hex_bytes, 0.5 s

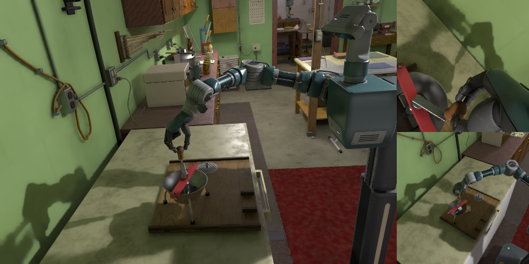R -118 496 982, 1 100 0, -98 1 -21, 24, tips 15 28 124, 24 66 125, 6 67 125, -10 43 56, -22 41 51. Base. Camera 739, -4 41 91, 100 10 0

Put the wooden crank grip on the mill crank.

7FC7F9908800800800E8C800800800800800800800800800800800800800800800800800800
